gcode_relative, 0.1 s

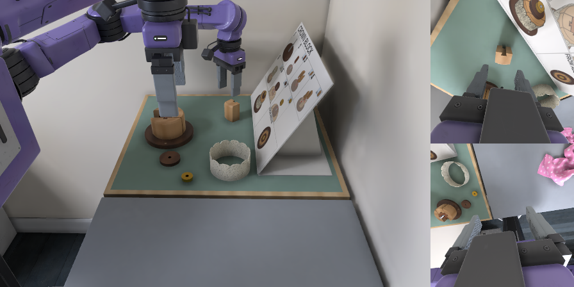R 489 16 343, 0 0 -100, 0 -100 0, 94. L 580 468 117, -1 -1 -100, 60 -80 0, 56. Base. Camera 582 -494 614, -4 80 -59, 100 3 -3

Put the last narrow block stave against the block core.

T2 G91 G1 X0.6 Y-0.1 Z-4.8
